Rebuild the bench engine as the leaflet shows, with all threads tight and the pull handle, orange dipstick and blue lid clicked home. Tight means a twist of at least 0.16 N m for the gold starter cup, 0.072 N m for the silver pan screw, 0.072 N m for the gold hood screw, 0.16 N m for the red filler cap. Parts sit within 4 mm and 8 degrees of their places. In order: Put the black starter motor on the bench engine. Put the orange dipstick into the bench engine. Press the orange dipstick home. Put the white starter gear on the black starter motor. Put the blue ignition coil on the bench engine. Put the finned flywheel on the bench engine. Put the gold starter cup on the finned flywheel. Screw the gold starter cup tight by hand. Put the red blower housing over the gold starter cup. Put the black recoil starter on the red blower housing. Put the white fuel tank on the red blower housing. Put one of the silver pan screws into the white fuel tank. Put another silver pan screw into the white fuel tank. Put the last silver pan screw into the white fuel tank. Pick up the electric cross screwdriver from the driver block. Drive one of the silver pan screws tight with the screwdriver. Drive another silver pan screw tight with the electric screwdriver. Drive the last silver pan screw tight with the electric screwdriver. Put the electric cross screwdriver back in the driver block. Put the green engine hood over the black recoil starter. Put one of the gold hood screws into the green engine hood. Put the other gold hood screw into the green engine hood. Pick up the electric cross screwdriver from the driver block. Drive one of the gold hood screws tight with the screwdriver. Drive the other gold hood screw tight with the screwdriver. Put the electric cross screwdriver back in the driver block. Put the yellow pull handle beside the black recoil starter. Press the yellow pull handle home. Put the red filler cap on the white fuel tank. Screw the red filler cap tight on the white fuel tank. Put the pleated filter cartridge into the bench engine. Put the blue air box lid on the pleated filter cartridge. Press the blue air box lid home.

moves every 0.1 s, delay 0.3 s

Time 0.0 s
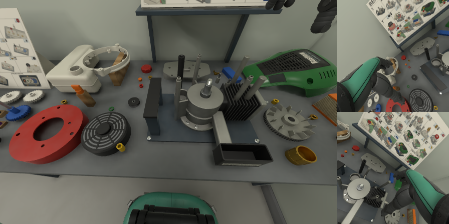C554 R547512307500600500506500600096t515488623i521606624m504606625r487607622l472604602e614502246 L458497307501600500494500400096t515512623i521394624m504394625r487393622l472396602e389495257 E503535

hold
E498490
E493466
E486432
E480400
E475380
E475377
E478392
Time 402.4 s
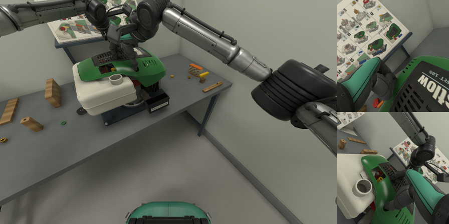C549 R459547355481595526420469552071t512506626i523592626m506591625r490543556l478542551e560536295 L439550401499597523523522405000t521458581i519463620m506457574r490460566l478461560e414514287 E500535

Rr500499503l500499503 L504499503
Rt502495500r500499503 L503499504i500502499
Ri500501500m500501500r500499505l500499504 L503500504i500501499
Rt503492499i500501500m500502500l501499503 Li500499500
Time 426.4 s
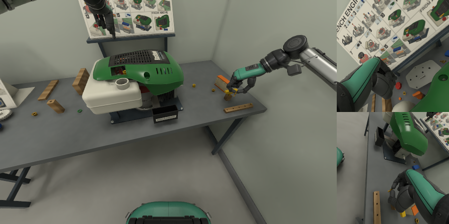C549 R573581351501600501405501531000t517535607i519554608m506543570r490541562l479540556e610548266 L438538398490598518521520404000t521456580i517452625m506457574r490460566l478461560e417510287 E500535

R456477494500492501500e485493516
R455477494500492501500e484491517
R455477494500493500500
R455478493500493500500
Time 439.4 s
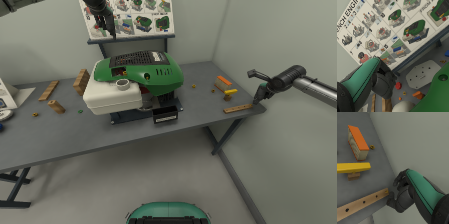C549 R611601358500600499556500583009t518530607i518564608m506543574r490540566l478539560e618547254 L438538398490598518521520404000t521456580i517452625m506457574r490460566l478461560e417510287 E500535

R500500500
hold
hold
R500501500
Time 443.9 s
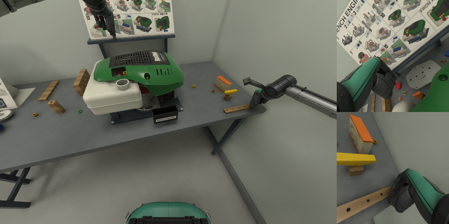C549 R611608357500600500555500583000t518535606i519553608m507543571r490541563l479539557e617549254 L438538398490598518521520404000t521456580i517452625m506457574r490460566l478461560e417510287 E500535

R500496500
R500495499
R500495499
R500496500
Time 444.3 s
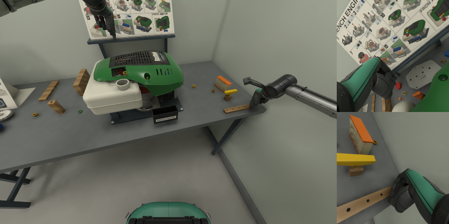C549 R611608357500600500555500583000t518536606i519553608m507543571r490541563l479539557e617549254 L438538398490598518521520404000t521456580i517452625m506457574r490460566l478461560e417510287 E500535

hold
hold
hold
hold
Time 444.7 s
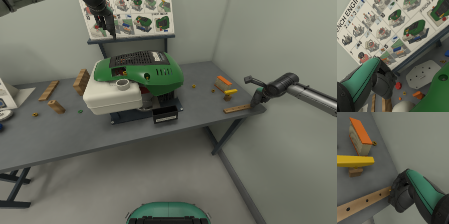C549 R611606357500600500555500583000t518536606i519553609m507543571r490541563l479539557e618549253 L438538398490598518521520404000t521456580i517452625m506457574r490460566l478461560e417510287 E500535

hold
R500502499
R500503499
R500504500
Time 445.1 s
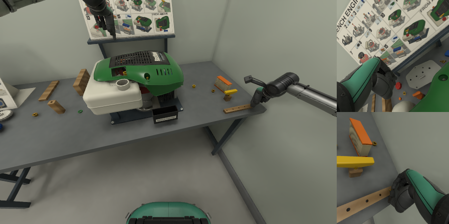C549 R611606357500600500555500583000t518536606i519553609m507543571r490541563l479539557e618549254 L438538398490598518521520404000t521456580i517452625m506457574r490460566l478461560e417510287 E500535

R500504500
R500503500
R501502500
Rt500501500i500499500
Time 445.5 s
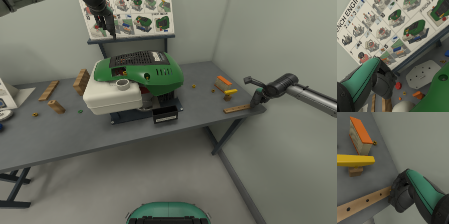C549 R611607357500600500555500583000t518536606i519553608m507543571r490541563l479539557e618549254 L438538398490598518521520404000t521456580i517452625m506457574r490460566l478461560e417510287 E500535

Rt500499500i500501500
R500500499t500498500i500502500
Rt500497500i500503500
Rt500497500i499503500
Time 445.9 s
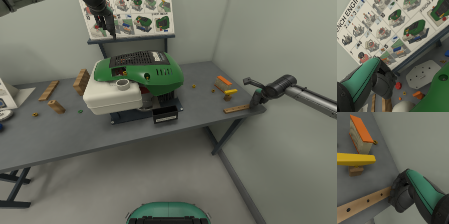C549 R611608358500600500555500583000t518536606i519553608m507543571r490541563l479539557e617549254 L438538398490598518521520404000t521456580i517452625m506457574r490460566l478461560e418510287 E500535

Rt500495501i499507500m500500501r500500501
Rt500497500i499507499m500500502r500500502l500500502
Rt500500501
Rt500501500i500502500m500500502r500500502
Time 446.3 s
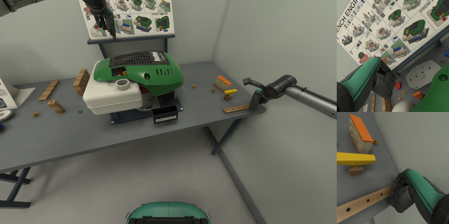C549 R611608357500600500555500583002t518533606i519556609m507543571r490541563l479539557e617549254 L438538398490598518521520404000t521456580i517452625m506457574r490460566l478461560e417510287 E500535

Rt500501500m500500502l500500501
Rr500500501
hold
hold
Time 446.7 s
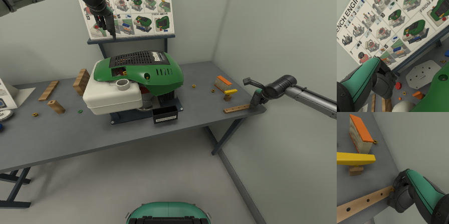C549 R611608357500600500555500583007t517532606i518563608m507543573r490540565l479539559e617549254 L438538398490598518521520404000t521456580i517452625m506457574r490460566l478461560e417510287 E500535

R501500499503500501500
R501500499506500501500
R502500498507500501500
R501500498508500502500
R501500498507500502500
R500500499505500501500
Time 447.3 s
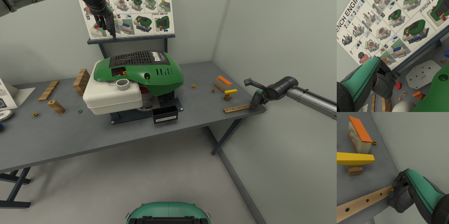C549 R611608357500600503555498583007t517532606i518563608m507543574r490540566l478539559e618549252 L438538398490598518521520404000t521456580i517452625m506457574r490460566l478461560e418510287 E500535

R500500499503500501500
hold
R500499500
R500499500t500503500i500497499
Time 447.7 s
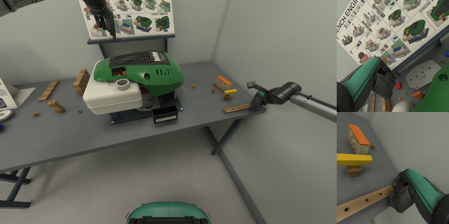C549 R611608357498599513555490583007t517532606i518563608m507543574r490540566l478539559e620548248 L438538398490598518521520404000t521456580i517452625m506457574r490460566l478461560e417510287 E500535

Rt500505500i500495500
Ri500495500
Ri501495500
Ri501495500
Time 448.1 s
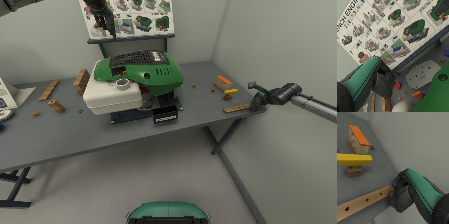C549 R611608357497599515555489582005t517533606i518561608m507543574r490540566l478539559e620548247 L438538398490598518521520404000t521456580i517452625m506457574r490460566l478461560e417510287 E500535

Rt500498500i500497500
Rt500498499i500499499m500500499
Rm500500498r500500498l501500499
Rt500502500i500498499m500500497l501500498
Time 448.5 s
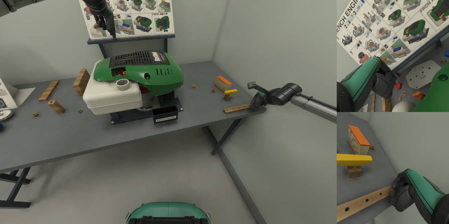C549 R611608357497599515556489582000t517536607i519556609m507543574r490540566l478539559e620548247 L438538398490598518521520404000t521456580i517452625m506457574r490460566l478461560e417510287 E500535

Rt500502500r500500498
Rr500500498
hold
Rm500500499l500501499
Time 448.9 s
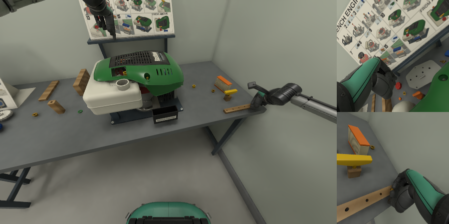C549 R611608357497599515556489582000t517534606i519556608m507543572r490540564l479539558e620548247 L438538398490598518521520404000t521456580i517452625m506457574r490460566l478461560e417510287 E500535

hold
R500499500
R500497500
R500496499
R500496499i500498499
R500495499
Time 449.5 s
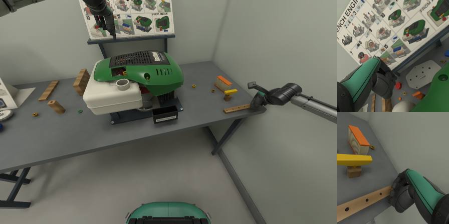C549 R611608357497599515556489582000t517535606i519555608m507543570r490540562l479540556e620548247 L438538398490598518521520404000t521456580i517452625m506457574r490460566l478461560e418510287 E500535

R500493499t500501500
R500493499
R500493499
R500493499t500502499
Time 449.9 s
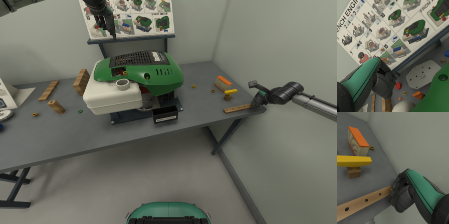C549 R611607357497599515556489582000t517535606i519554608m507543570r490540562l479540556e621548247 L438538398490598518521520404000t521456580i517452625m506457574r490460566l478461560e417510287 E500535

R500494499
R500496499
hold
hold
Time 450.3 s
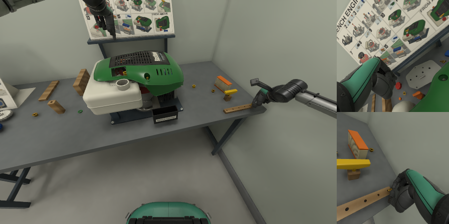C549 R611604357497599515556489582000t517535606i519554608m507543570r490540562l479540556e621547246 L438538398490598518521520404000t521456580i517452625m506457574r490460566l478461560e417510287 E500535

hold
hold
R496495500500496500500
R490489501499492500500
R484482501499487501500
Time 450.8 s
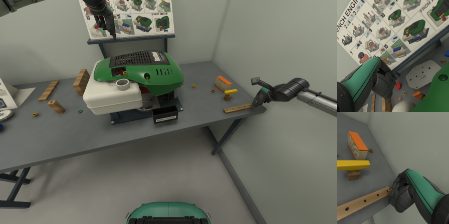C549 R611603356497599515556489582000t517536606i519554608m507543570r490540562l479540556e621547246 L438538398490598518521520404000t521456580i517452625m506457574r490460566l478461560e417510287 E500535

R480478501498483502500
R478475501498481502500
R477475501498481501500
R477476501498481501500
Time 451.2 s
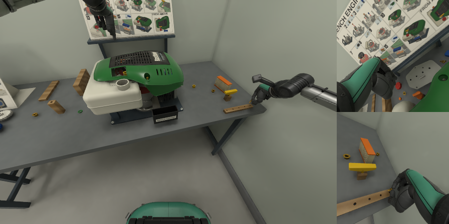C549 R607599357495599513546490588000t517536606i519554608m507543570r490540562l479540556e622545246 L438538398490598518521520404000t521456580i517452625m506457574r490460566l478461560e417510287 E500535

R476476501498481501500
R477475501498481501500
R477475500497481501500
R477475501497481501500
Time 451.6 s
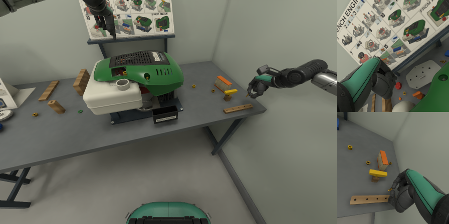C549 R598589357491599508520494598000t517536606i519554608m507543570r490540562l479540556e622543247 L438538398490598518521520404000t521456580i517452625m506457574r490460566l478461560e417510287 E500535

R477475501498481501500e494495515
R477475501498481500500
R477475501498481500500
R477476501498481500500
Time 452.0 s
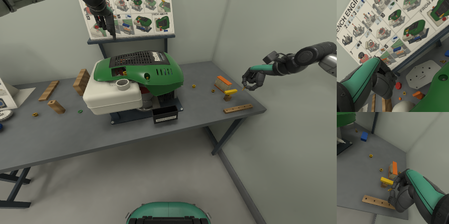C549 R587577357488599501489498599000t517536606i519554608m507543570r490540562l479540556e620543251 L438538398490598518521520404000t521456580i517452625m506457574r490460566l478461560e417510287 E500535

R477476500497481500500
R476476500497481500500
R476476501498481499500
R476476501498481499500
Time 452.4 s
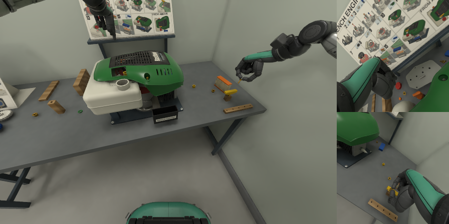C549 R577567357489599495462501592000t517536606i519554608m507543570r490540562l479540556e616541259 L438538398490598518521520404000t521456580i517452625m506457574r490460566l478461560e417510287 E500535

R475476500498481499500
R475476500498481499500
R475476501498481499500
R475476501498481499500
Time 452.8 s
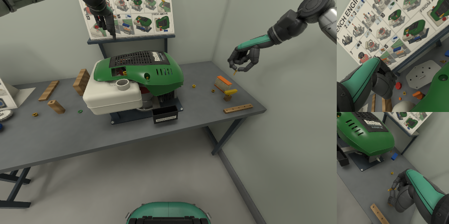C549 R567557357492599489438504578000t517536606i519554608m507543570r490540562l479540556e609539269 L438538398490598518521520404000t521456580i517452625m506457574r490460566l478461560e417510287 E500535

R475477501498481499500
R475477500499482498500
R475477500499482498500
R476479500499483498500
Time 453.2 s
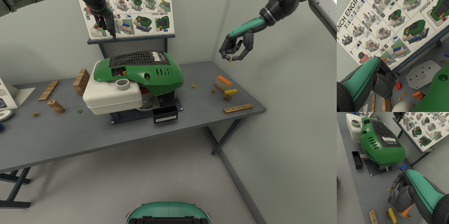C549 R556547357498599484418507557000t517536606i519554608m507543570r490540562l479540556e599534279 L438538398490598518521520404000t521456580i517452625m506457574r490460566l478461560e417510287 E500535

R478482501499484498500
R484487500499489499500
R491491500500493499500
R497496500
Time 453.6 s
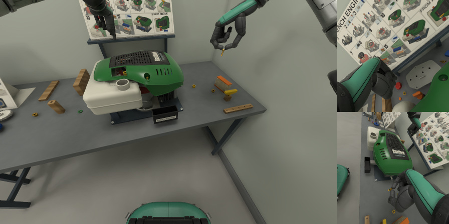C549 R546538358505598483407510534000t517536606i519554608m507543570r490540562l479540556e586526287 L438538398490598518521520404000t521456580i517452625m506457574r490460566l478461560e418510287 E500535

R499499499500499500500
R500500499
hold
hold
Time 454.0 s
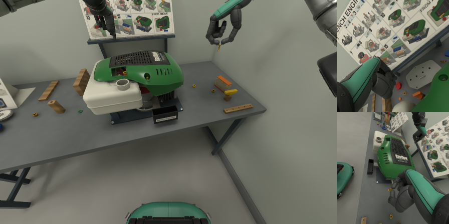C549 R543535358508598483404512525000t517536606i519554608m507543570r490540562l479540556e578521290 L438538398490598518521520404000t521456580i517452625m506457574r490460566l478461560e418510287 E500535

B503499507
B509497518
B515495531
B521494542
B526493553
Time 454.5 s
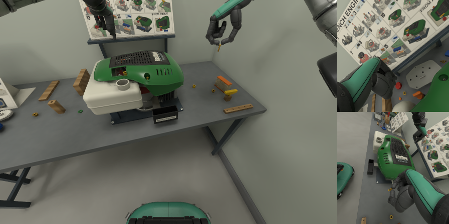C549 R543535358507598483404511525000t517536606i519554608m507543570r490540562l479540556e578521290 L438538398490598518521520404000t521456580i517452625m506457574r490460566l478461560e417510288 E500535

B530492561
B532491566
B533491568
B533491568
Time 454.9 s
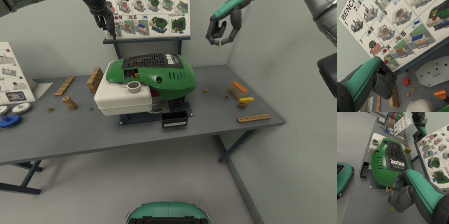C549 R543535358507598483404511525000t517536606i519554608m507543570r490540562l479540556e578521290 L438538398490598518521520404000t521456580i517452625m506457574r490460566l478461560e417510287 E500535

B531491565
B529492559
B525493551
B520494542
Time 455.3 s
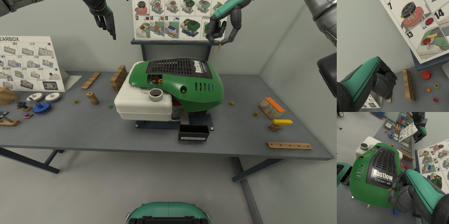C549 R543535358507598483404511525000t517536606i519554608m507543570r490540562l479540556e578521290 L438538398490598518521520404000t521456580i517452625m506457574r490460566l478461560e417510287 E500535

B514495530
B508497517
hold
hold
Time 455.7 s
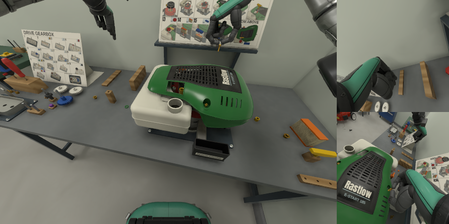C549 R543535357507598483404512525000t517536606i519554608m507543570r490540562l479540556e577521291 L438539398490598518521520404000t521456580i517452625m506457574r490460566l478461560e417510286 E500536

hold
hold
hold
R499506500
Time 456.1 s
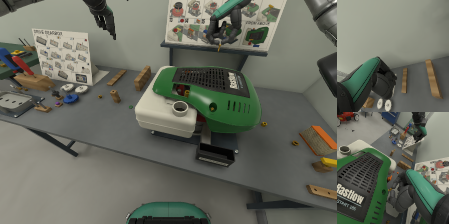C549 R543535358507598483404512525000t517536606i519554608m507543570r490540562l479540556e578521290 L438538398490598518521520404000t521456580i517452625m506457574r490460566l478461560e417510287 E500536

R499513499
R499522499
R499526499
R499522499
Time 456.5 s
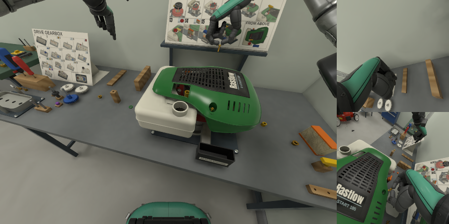C549 R542536357507598483404511525000t517536606i519554608m507543570r490540562l479540556e578522290 L438539398490598518521520404000t521456580i517452625m506457574r490460566l478461560e418510287 E500536

R500513500
hold
R500501499
hold
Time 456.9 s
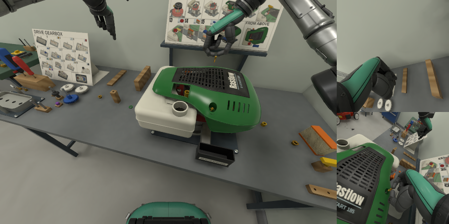C549 R542545357507598483404512525000t517536606i519554608m507543570r490540562l479540556e582529289 L438538398490598518521520404000t521456580i517452625m506457574r490460566l478461560e417510287 E500535

hold
hold
hold
hold
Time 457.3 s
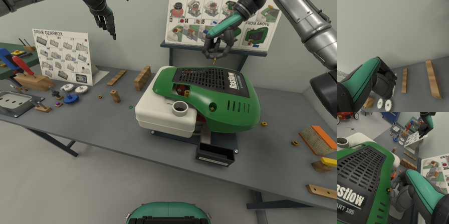C549 R542547357507598483404511525000t517536606i519554608m507543570r490540562l479540556e582530289 L438538398490598518521520404000t521456580i517452625m506457574r490460566l478461560e417510287 E500535

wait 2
R500501499502500500500
R500502499504500499500
R501504498505500499500
R501504498505500499500
R501505499504500499500
R500505499
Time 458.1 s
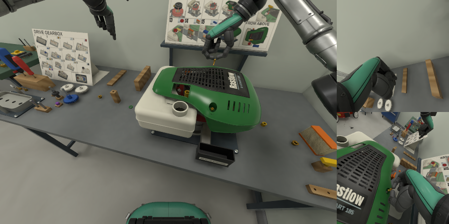C549 R542547357508599486404511526000t517536606i519554608m507543570r490540562l479540556e584531288 L438538398490598518521520404000t521456580i517452625m506457574r490460566l478461560e418510287 E500535

R500504499501500500500
hold
hold
hold
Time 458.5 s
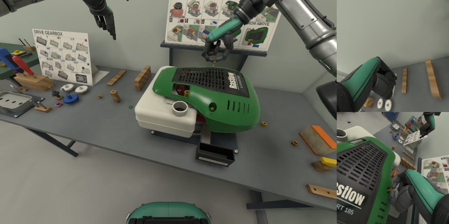C549 R542549357509599491404511526000t517536606i519554608m507543570r490540562l479540556e587533287 L438538398490598518521520404000t521456580i517452625m506457574r490460566l478461560e417510287 E500535

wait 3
R500501499
R500502499
R500503499
R499503500
hold
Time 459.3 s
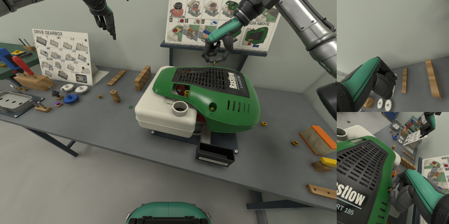C549 R542550357509599492404511526000t517536606i519554608m507543570r490540562l479540556e588534286 L438538398490598518521520404000t521456580i517452625m506457574r490460566l478461560e417510287 E500535

R500502500
R500502500
R500502500
R500502500
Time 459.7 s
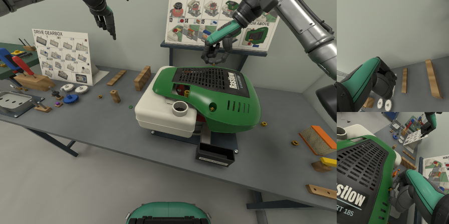C549 R542551357509599492404511526000t517536606i519554608m507543570r490540562l479540556e588534286 L438538398490598518521520404000t521456580i517452625m506457574r490460566l478461560e417510287 E500535

R500503500
R500503500
R500503499
R500502499
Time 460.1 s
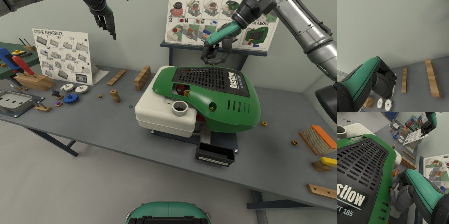C549 R542552357509599492404511526000t517536606i519554608m507543570r490540562l479540556e588535286 L438538398490598518521520404000t521456580i517452625m506457574r490460566l478461560e417510287 E500535

R500499500
R500499500
hold
hold
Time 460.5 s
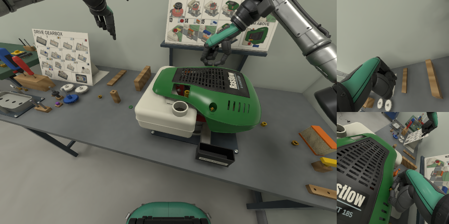C549 R542553357509599492404511526000t517536606i519554607m507543570r490540562l479540556e588535286 L438538398490598518521520404000t521456580i517452625m506457574r490460566l478461560e418510287 E500535

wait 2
R500500499i500499500
hold
R500500499500501500500t500504501i500498501m499500504r500500504l500499503
hold
Rt500504501
Rt500500499i500499500
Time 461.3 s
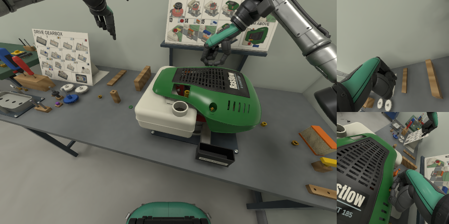C549 R542553357509599492404511526000t518537605i519553607m507543570r490540562l479540556e588535286 L438538398490598518521520404000t521456580i517452625m506457574r490460566l478461560e417510287 E500535

Rt500501499i500498499m500501500r500500499
Rt500498499i500501499r500500499
Rt500494500i499507500m500501501
Rt500491500i498511500m500500501r500500501
Ri498511501
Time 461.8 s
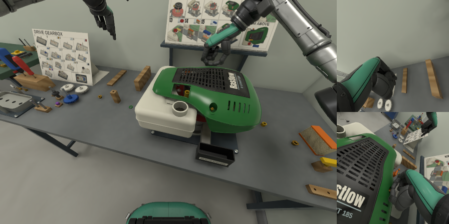C549 R542553357509599492404511527000t517539606i519552608m506543573r490540566l479539559e588535286 L438538398490598518521520404000t521456580i517452625m506457574r490460566l478461560e418510287 E500535

Ri499509500
R500499500i499506500
R500494500i500502500
R500488500i500499500
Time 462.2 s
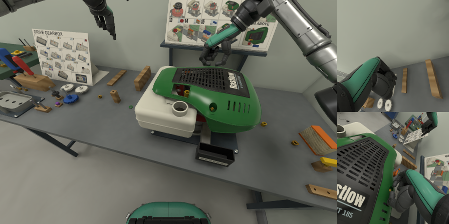C549 R542553357509599492404511527007t517531606i518562607m506543574r490540566l479539559e588536286 L438538398490598518521520404000t521456580i517452625m506457574r490460566l478461560e417510287 E500535

R500483500i500498500
R500482499i500498500
R500485500
R500490500
